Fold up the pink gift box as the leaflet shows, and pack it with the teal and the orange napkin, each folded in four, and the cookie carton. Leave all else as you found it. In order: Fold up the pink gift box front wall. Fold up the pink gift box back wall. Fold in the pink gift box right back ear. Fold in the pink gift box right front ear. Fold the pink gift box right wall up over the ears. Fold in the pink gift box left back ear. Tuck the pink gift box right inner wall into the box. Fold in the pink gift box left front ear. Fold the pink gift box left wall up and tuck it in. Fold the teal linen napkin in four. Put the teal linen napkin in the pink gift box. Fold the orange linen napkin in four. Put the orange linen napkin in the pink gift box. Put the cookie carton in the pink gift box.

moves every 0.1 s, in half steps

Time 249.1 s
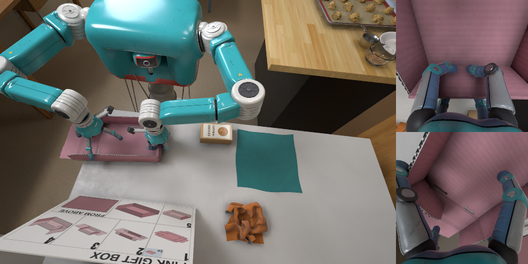C562 R410668333500600500495500400126t500405607i579500618m500590612r421500618e345619363 L468673330499600500429499571018t500518620i518500620m500487618r487500618e540609339

L504496502502500505500i475500485m500520487r520500487
L499496502500502504500t500492497i485500493m500514492r514500492
L499496502499500506500t500491496i483500491m500516491r516500491
L499496502499500506500t500493497i486500494m500513493r513500493
L499496502501500507500m500514492
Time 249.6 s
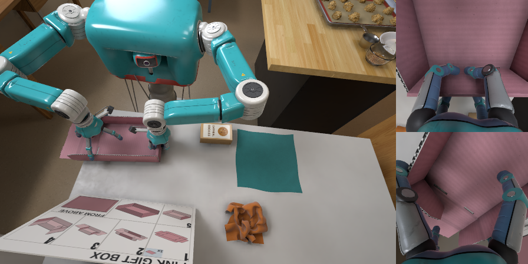C562 R410668333500600500495500400126t500405607i579500618m500590612r421500618e345619363 L468673330494600500430496571013t500515620i515500620m500489618r489500618e543610340

Lr513499492
L501498503500500504500t500490495i483499490m500517490r516499490
L501498503499500506500t500492496i486499492m500514492r513499492
Li486499492r513499492
Li486499492r513499492
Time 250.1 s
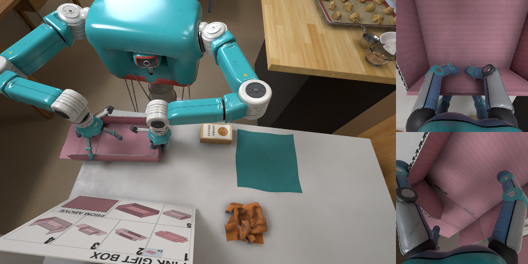C562 R410668333500600500495500400126t500405607i579500618m500590612r421500618e345619363 L468673330490599500430493571013t500515620i515500620m500489618r489500618e545611341

Li485499492m500514491r513499492
Li486499492r513499492
Li486499492r514499492
Li485499492r514499492
Lt500493496i486499492r514499492
Li486499492r514499491
Li486498492r514499491
Li486498492m499514491r514498491
Rt500505504m500496502 L500496500502500501500i486498492m499514491r514498491
R500500500t500502501m500499501 L500498500504500500500i486498492m499514491r514498491
R502498501500500500500t500499499i501500499m500501499r499500499 L499498502508500498500i486498492m499514491r514498491
Rt500498498i503500498m500503498r497500498 L499498502511500497500i486498492m499514491r514498491
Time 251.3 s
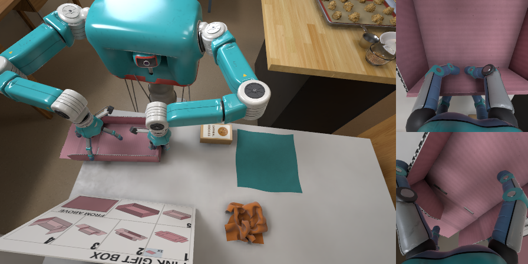C562 R410668333500600500495500400126t500404606i579500618m500590611r421500618e345619363 L468673330491600504430491571013t500515620i515500620m500489618r489500618e544611340

Rt500496497i504500497m500504497r496500497 L499498502511500497500i486498492m499514491r514498491
Rt500495497i506500497m500506496r495500497 L500498500511500497500i486498492m499514491r514498491
R500496500t500490490i521500486m500514487r480500486 L498498499511500497500t500491496i485498492m499515490r515498490
Rt500491490m500516484r481500487 L498498499511500497500t500489494i482498489m499518488r518498487
R500492500t500494493i516500487m500510488r483500487 L500498500511500497500t500487492i479498487m499520485r520498485
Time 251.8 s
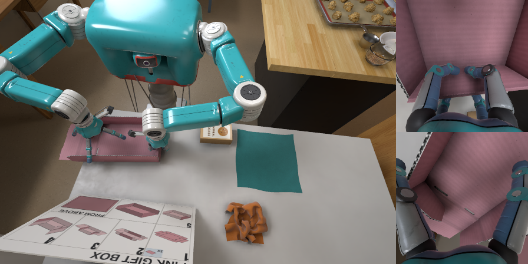C562 R410668333500600500495500400126t500401605i595500609m500603601r406500609e345619363 L468673330494599513430487570013t500515621i515500620m500489618r489500618e542612339

R501488503t500494494i510500491m500502497r489500490 L500498500511500497500t500486491i478498486m499522484r521498484
R501482503m500501499 L502500501511502497500t500484489i476500483m500520486r519500486
R499472502 L502500501511502497500
R500460500500498500500 L502502501511500497500m500520487
R502450505500488500500 L499502502514500496500i476500484
